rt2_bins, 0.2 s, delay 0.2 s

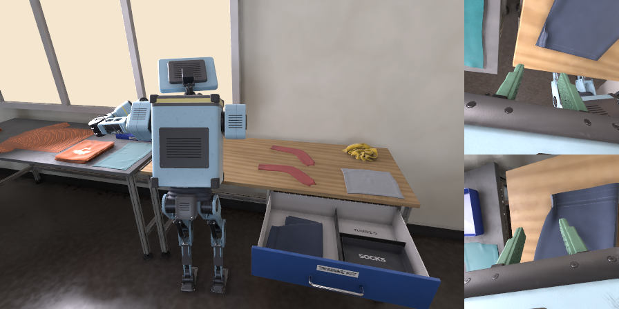R 616 95 390, 45 22 -86, -4 -96 -27, 55. L 329 345 385, -23 -20 -95, -9 -97 23, 55. Base. Camera -1294 -332 1031, 90 8 -44, 7 -100 -3

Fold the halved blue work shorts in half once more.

0 113 128 122 121 128 144 127 126 124 121 130 129 144 127 128 128 128
